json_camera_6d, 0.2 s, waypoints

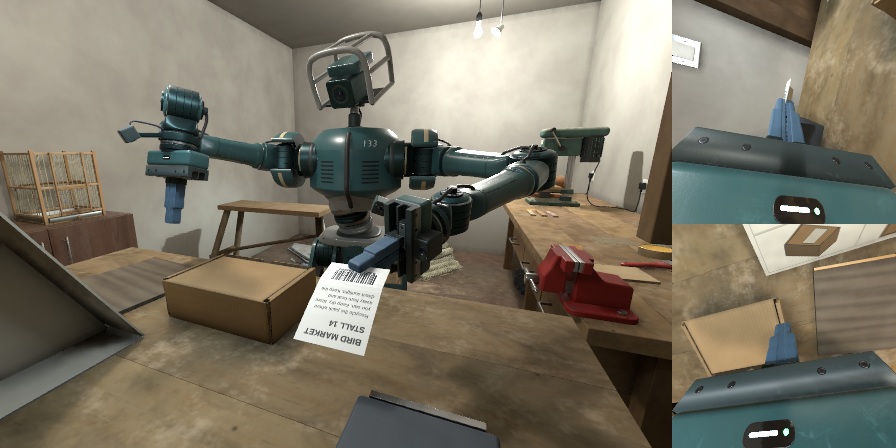R -305 -13 581, -9 100 1, -91 -9 40, 0. L 30 53 383, -74 35 -58, 10 90 42, 0. Base. Camera 298, -1 -97 -23
{"right": {"position": [-0.305, -0.013, 0.581], "rotation": [-0.401, -0.025, -0.916, -0.911, -0.092, 0.402], "gripper": 0.000}, "left": {"position": [0.030, 0.053, 0.383], "rotation": [-0.665, -0.250, 0.703, 0.101, 0.903, 0.417], "gripper": 0.000}, "base": [0.000, 0.000, 0.000]}

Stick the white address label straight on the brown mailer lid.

{"right": {"position": [-0.304, -0.013, 0.581], "rotation": [-0.401, -0.025, -0.916, -0.911, -0.092, 0.401], "gripper": 0.000}, "left": {"position": [-0.007, 0.047, 0.422], "rotation": [-0.663, -0.251, 0.705, 0.100, 0.904, 0.416], "gripper": 0.000}, "base": [0.000, 0.000, 0.000]}
